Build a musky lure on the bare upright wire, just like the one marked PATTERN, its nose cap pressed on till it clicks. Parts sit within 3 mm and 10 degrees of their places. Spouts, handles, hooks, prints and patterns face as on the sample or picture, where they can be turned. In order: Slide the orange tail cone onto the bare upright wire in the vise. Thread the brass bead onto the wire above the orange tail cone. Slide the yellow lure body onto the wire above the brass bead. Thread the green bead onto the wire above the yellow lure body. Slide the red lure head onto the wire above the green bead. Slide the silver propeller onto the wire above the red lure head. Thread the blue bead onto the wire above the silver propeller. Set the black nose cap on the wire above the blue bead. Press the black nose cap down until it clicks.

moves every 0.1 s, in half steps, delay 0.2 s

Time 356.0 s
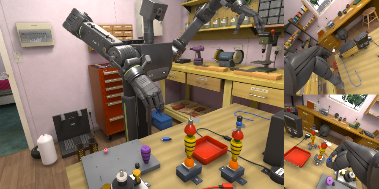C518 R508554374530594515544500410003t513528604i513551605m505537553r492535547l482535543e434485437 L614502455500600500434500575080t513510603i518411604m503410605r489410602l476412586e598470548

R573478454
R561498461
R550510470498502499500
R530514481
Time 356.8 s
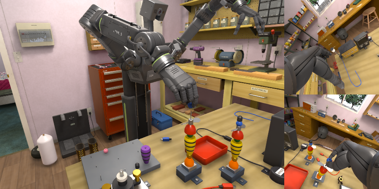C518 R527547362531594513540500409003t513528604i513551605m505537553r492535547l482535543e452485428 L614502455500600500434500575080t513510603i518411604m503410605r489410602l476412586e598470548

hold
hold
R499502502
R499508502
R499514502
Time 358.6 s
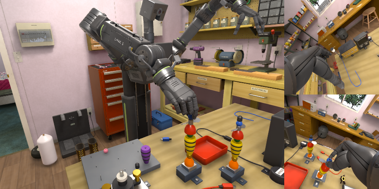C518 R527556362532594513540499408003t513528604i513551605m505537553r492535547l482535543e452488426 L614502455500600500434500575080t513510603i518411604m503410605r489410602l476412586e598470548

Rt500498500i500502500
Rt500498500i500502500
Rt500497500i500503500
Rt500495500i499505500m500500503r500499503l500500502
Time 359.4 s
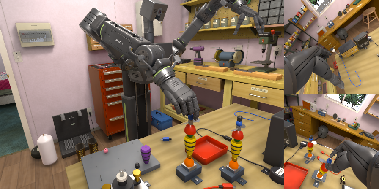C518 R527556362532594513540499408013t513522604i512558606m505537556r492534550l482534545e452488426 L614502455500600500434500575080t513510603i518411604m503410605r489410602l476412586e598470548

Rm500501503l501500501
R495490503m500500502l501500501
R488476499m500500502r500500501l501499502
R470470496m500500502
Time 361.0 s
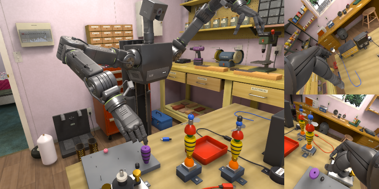C518 R490576363531594515547499412015t512520604i512559606m505537562r492533555l482532550e422510432 L614502455500600500434500575080t513510603i518411604m503410605r489410602l476412586e598470548

R470568510502498501500
R484544506
R493524504
hold
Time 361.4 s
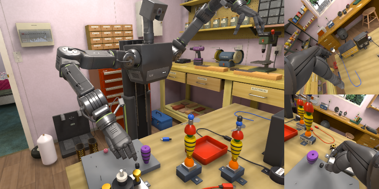C518 R483590364530594516548500412015t512520604i512559606m505537562r492533555l482532550e418519434 L614502455500600500434500575080t513510603i518411604m503410605r489410602l476412586e598470548

hold
hold
hold
R507508510498500501500
R516518517e503506497
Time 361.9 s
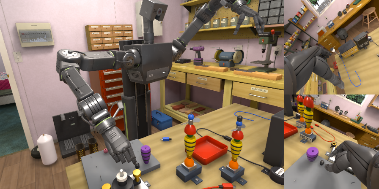C518 R482592364530594517548500412015t512520604i512559606m505537562r492533555l482532550e417522433 L614502455500600500434500575080t513510603i518411604m503410605r489410602l476412586e598470548

R522528519e504518495
R520532516
R513532512
R506528508
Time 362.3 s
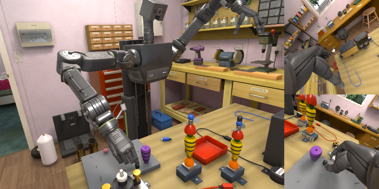C518 R484595366530594516548500412015t512520604i512559606m505537562r492533555l482532550e418523433 L614502455500600500434500575080t513510603i518411604m503410605r489410602l476412586e598470548

R500518506
hold
hold
R499498504
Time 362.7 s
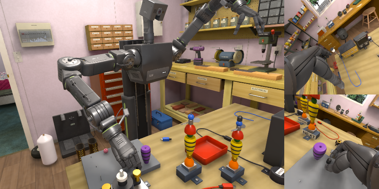C518 R486600367530594516548500412015t512520604i512559606m505537562r492533555l482532550e417530433 L614502455500600500434500575080t513510603i518411604m503410605r489410602l476412586e598470548

R499498504
hold
hold
Rt500502500i500495499
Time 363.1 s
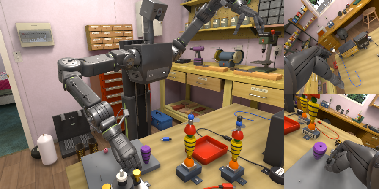C518 R486600367530594516548500412015t512520604i512559606m505537562r492533555l482532550e417531434 L614502455500600500434500575080t513510603i518411604m503410605r489410602l476412586e598470548

Rt500505500i500493500
hold
Rt500504500i501495500
Rt500504500i501493500
Rt500504500i501494500
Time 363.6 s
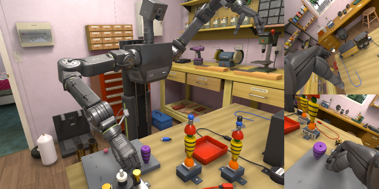C518 R486600367530594516548500412008t512524604i513553606m505537562r492533555l482532550e417531434 L614502455500600500434500575080t513510603i518411604m503410605r489410602l476412586e598470548

Rt500501500i500497500
Rt501505498i501494497m500500499
Rt501510497i502490496m500500497r500500498l500500498
Rt501513496i502489495
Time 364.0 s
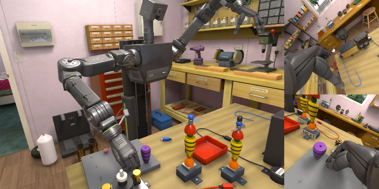C518 R486600367530594516548500412005t513525605i513549607m505537562r492533555l482532550e417531434 L614502455500600500434500575080t513510603i518411604m503410605r489410602l476412586e598470548

R499494504m500500497r500500497
R501476502t501513496i501489496m500500497l501500498e505470495
R502452501r500500498e508446494 Le501500498
R510420486500504500500m500500497r500500498l501501498e510442493
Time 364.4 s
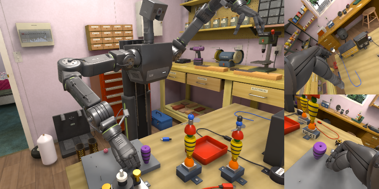C518 R486600367530594516548500412004t513526604i514548605m505537559r492533553l482532548e417531434 L614502455500600500434500575080t513510603i518411604m503410605r489410602l476412586e598470548

R521394470500510500500e515450490
R537376463500516500500t501512497i502488496m500500497r500500498l500500498e527438485
R551368467500518500500e541418480
R566364479500520500500m500500498r500500498l500500498
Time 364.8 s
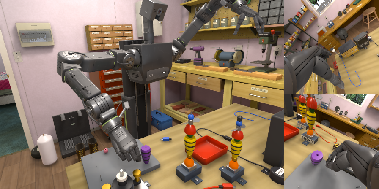C518 R487590365530594516547500412003t513527604i513549605m506537556r492533551l483533546e418523432 L614502455500600500434500575080t513510603i518411604m503410605r489410602l476412586e598470548

R576364494500522500500
R583366509498524499500
R586372518498522499500m500501499r499501499l500501499
R590384521498520499500
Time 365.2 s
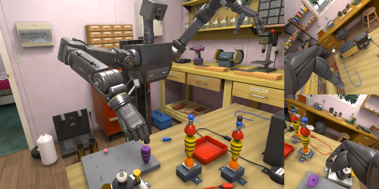C518 R496570360531594513537500407003t512527604i513549606m506537554r492533549l483533544e425509430 L614502455500600500434500575080t513510603i518411604m503410605r489410602l476412586e598470548

R592398520500516500500
R594426514
R593452507r500501499l500501500
R586482503
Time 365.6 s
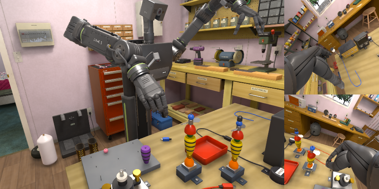C518 R510551362532594508526500403004t512527604i513549606m506538553r491534548l482534543e436491431 L614502455500600500434500575080t513510603i518411604m503410605r489410602l476412586e598470548

R573502500
R548512499
R525512499
R508510502t502512496r500501500
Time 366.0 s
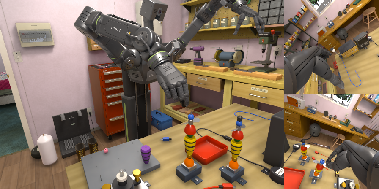C518 R523546362532594508524500403004t513527604i513549606m506538553r492535547l482535543e448486429 L614502455500600500434500575080t513510603i518411604m503410605r489410602l476412586e598470548

R501504502
hold
hold
hold
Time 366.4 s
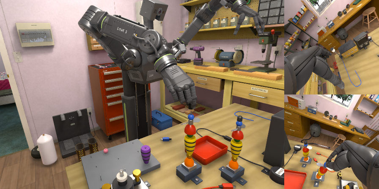C518 R527548362532594508524500403004t513527604i513549606m506538553r492535547l482535543e451486428 L614502455500600500434500575080t513510603i518411604m503410605r489410602l476412586e598470548

R499502502
R500504500
R498508499
R500510500
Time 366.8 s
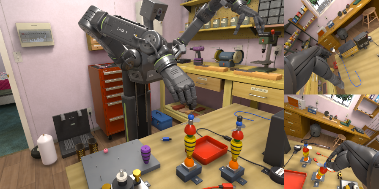C518 R527548362532594508524500403004t513527604i513549606m506538553r492536547l482535543e451486428 L614502455500600500434500575080t513510603i518411604m503410605r489410602l476412586e598470548

R499514502e511498497
R499514504
R499510504
hold
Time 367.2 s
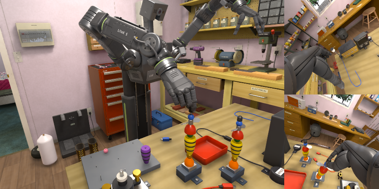C518 R527550361532594508524500403004t513527604i513549606m506538553r492536547l482535543e452486428 L614502455500600500434500575080t513510603i518411604m503410605r489410602l476412586e598470548

hold
hold
Rt500509498i501491497
Rt500503499i501497499
Rt500499500i500501500
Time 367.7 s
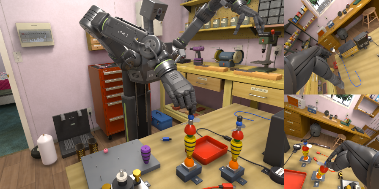C518 R527551361532594508524500403004t513527604i513549606m506538553r492536547l482535543e452486428 L614502455500600500434500575080t513510603i518411604m503410605r489410602l476412586e598470548

Rt500499500
Rt500498500i499502500
Rt500498500i499502500
Rt500496500i499504500
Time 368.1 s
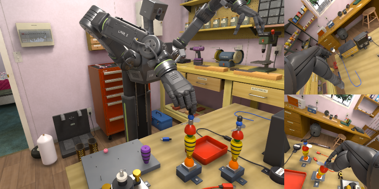C518 R527551361532594508524500403006t513525605i513550606m506538553r492536547l482535543e452486428 L614502455500600500434500575080t513510603i518411604m503410605r489410602l476412586e598470548

Rt500498500i499505500m500500502r500500501l500500501
Rt500499500i500503500m500499503
Rt500501500m500499506r500499505l500498504
R499496504m500499504r500499504l500499503
